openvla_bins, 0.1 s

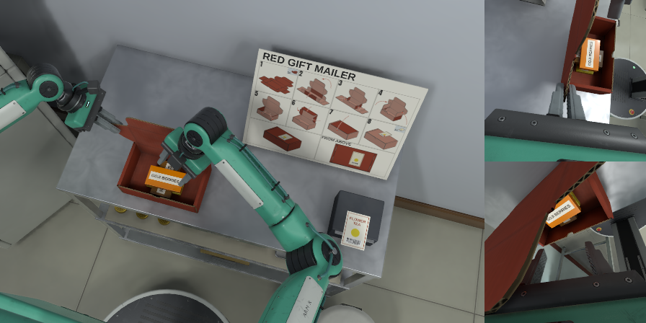R -171 22 1159, -45 44 78, 69 72 -1, 64. L -325 -90 1212, 58 43 70, -25 90 -35, 7. Base. Camera 1263, 1 -35 -94

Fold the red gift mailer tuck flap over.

136 128 119 119 121 148 105 128 128 128 128 128 128 20 128 128 128
